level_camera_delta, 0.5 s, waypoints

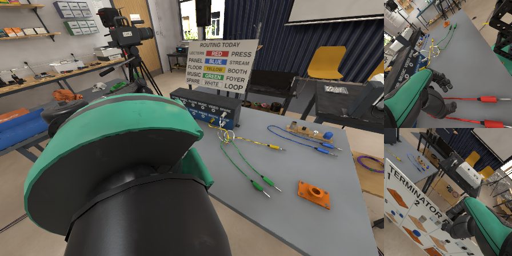R 624 108 -200, -6 100 -2, 41 4 91, 0, tips 16 40 124, 21 53 126, 5 51 123, -13 47 122, -27 49 108. L -182 402 548, -1 100 -3, -95 0 31, 30, tips 15 -24 124, 24 -69 126, 6 -69 125, -10 -40 66, -22 -39 59. Base. Head 69 37. Camera 480, -6 63 77, 100 9 0

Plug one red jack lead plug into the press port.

R500499499500500500500t499532484i498476488m500493497r502494497l500500500 L461513454499552500501t500500500i500499500m500500500r500500500l500500500 B500500500 E500500
